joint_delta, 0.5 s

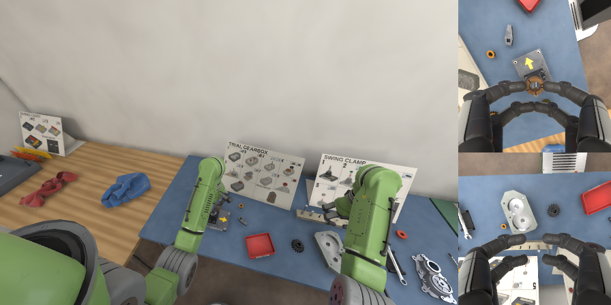R joints 15 -15 83 47 114 155 9, 486 -306 230, 0 0 -100, 0 100 0, 22, tips 18 -19 131, 18 19 130, -18 19 130, -18 -19 131. L joints -3 -7 45 80 104 165 83, 478 175 160, 0 1 -100, -91 42 0, 22, tips 19 19 131, 18 -19 130, -18 -6 131, -18 6 131. Torso joints 839. Base. Camera 115 21 842, 72 18 -67, 24 -97 0

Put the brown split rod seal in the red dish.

R500502498500501499501500t500500500i500500500m500500500r500500500 L279534337593610381539485t500498499i500504498m500505498r500495498 B500500500
